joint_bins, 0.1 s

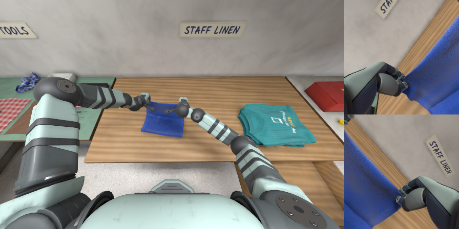R joints 48 20 120 92 14 77 -100, 605 -59 924, 26 -4 -97, 96 -13 26, 1, tips 13 37 101, 15 52 105, 3 50 104, -11 46 103. L joints 108 20 29 89 9 28 -33, 641 156 922, 27 -4 -96, -95 14 -27, 1, tips 14 -35 103, 16 -50 105, 3 -48 104, -11 -44 102. Torso joints 796. Base. Head 0 55. Camera 128 1 1518, 57 0 -82, 0 -100 0

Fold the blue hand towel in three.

126 129 128 133 129 132 129 0 128 128 128 128 128 128 128 128 128 128 128 128 130 130 127 134 128 132 128 0 128 128 128 128 128 128 128 128 128 128 128 128 128 128 128 128 128 128
